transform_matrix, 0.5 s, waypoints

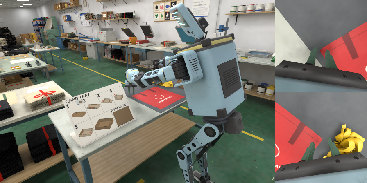R 648 -146 863, 6 7 -100, 79 -61 0, 44. L 647 175 835, 2 -2 -100, -70 -71 0, 28. Base. Camera -525 1045 1474, 72 -58 -40, -64 -76 -5
right matrix: 0.610 0.790 0.057 0.648 0.787 -0.613 0.069 -0.146 0.089 0.003 -0.996 0.863; gripper: 0.044
left matrix: 0.711 -0.703 0.023 0.647 -0.703 -0.711 -0.019 0.175 0.030 -0.003 -1.000 0.835; gripper: 0.028
base: 0.000 0.000 0.000

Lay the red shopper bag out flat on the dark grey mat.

left matrix: 0.708 -0.703 0.068 0.648 -0.700 -0.711 -0.061 0.175 0.091 -0.004 -0.996 0.865; gripper: 0.046
